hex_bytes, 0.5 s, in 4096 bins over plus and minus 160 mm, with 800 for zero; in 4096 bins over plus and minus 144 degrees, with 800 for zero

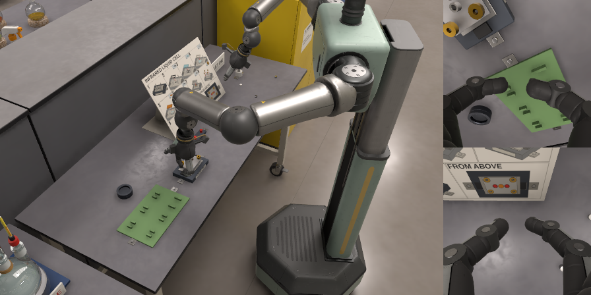R 33 1003 1587, -41 89 19, 42 0 91, 17, tips 0 -18 145, 23 103 129, 0 16 146, -23 102 130. L -136 1045 1022, -10 99 -3, 48 2 -88, 17, tips 0 18 129, 23 -103 129, 0 -17 131, -23 -103 129. Base. Camera 1146, 0 67 74, 100 0 0

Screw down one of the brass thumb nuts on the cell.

7FF804800800800800DD68008008008008008008008008008008008009556DA7FC7EE82465EDD5800800800800800800800800800800800800800800800
